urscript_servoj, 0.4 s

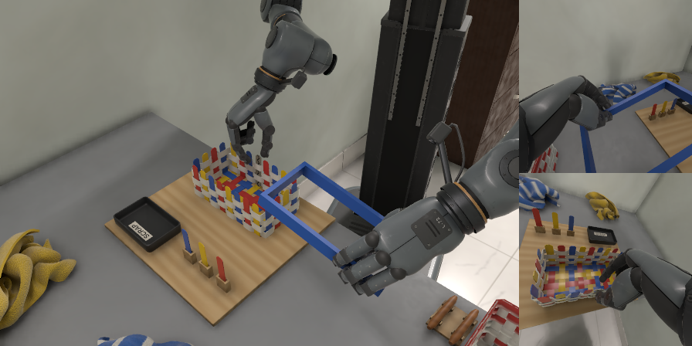R joints 1 23 -33 111 -11 -88 93, 497 -193 96, 8 21 -97, 61 -78 -12, 10, tips 17 28 124, 25 64 125, 6 44 75, -13 40 67. L joints 73 41 -109 58 37 18 99, 745 88 180, 2 -59 -81, -95 25 -21, 0, tips 17 -43 122, 25 -60 125, 6 -59 124, -13 -57 121. Torso joints 753. Camera 1142 182 657, -67 -38 -64, -46 89 -4
servoj([0.0162, 0.4021, -0.5791, 1.9354, -0.1854, -1.5373, 1.6199]) # right
rq_move(229) # right
set_thumb([0.017, 0.028, 0.124]) # right
set_index([0.025, 0.064, 0.125]) # right
set_middle([0.006, 0.044, 0.075]) # right
set_ring([-0.013, 0.040, 0.067]) # right
servoj([1.2694, 0.7162, -1.8995, 1.0076, 0.6452, 0.3154, 1.7259]) # left
rq_move(254) # left
set_thumb([0.017, -0.043, 0.122]) # left
set_index([0.025, -0.060, 0.125]) # left
set_middle([0.006, -0.059, 0.124]) # left
set_ring([-0.013, -0.057, 0.121]) # left
set_torso([0.753])

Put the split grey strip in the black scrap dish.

servoj([0.0210, 0.4106, -0.5931, 1.9167, -0.1825, -1.5198, 1.6396]) # right
rq_move(255) # right
set_thumb([0.017, 0.034, 0.124]) # right
set_index([0.024, 0.054, 0.125]) # right
set_middle([0.006, 0.044, 0.074]) # right
set_ring([-0.013, 0.041, 0.067]) # right
servoj([1.2705, 0.7166, -1.9008, 1.0078, 0.6454, 0.3166, 1.7275]) # left
rq_move(255) # left
set_thumb([0.024, -0.079, 0.100]) # left
set_index([0.023, -0.034, 0.112]) # left
set_middle([0.006, -0.046, 0.118]) # left
set_ring([-0.014, -0.051, 0.119]) # left
